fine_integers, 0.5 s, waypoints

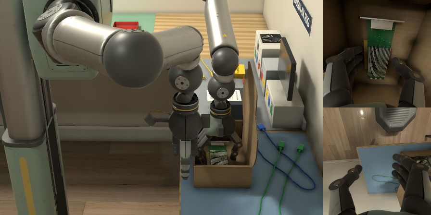R 343 -270 187, 0 0 -100, 0 100 0, 73, tips 0 -46 145, 23 44 147, 0 44 147, -23 44 147. L 444 -17 25, 0 0 -100, 100 0 0, 71, tips 0 45 145, 23 -44 147, 0 -44 147, -23 -44 147. Base. Camera 336 -1308 943, -4 86 -50, 100 4 -2
34341,-27010,18737,-10,31396,52,7282,0,-4608,14452,2303,4443,14652,0,4443,14652,-2303,4443,14652,44417,-1713,2487,22162,22250,-36,7118,0,4524,14504,2303,-4356,14682,0,-4363,14675,-2303,-4358,14673,0,0,0

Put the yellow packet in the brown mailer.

34328,-27022,18741,-10,31397,48,7338,0,-4623,14444,2303,4423,14655,0,4423,14655,-2303,4423,14655,43829,-262,10814,22157,22247,-39,7203,0,4571,14505,2303,-4341,14678,0,-4402,14676,-2303,-4338,14669,3,-2,-2
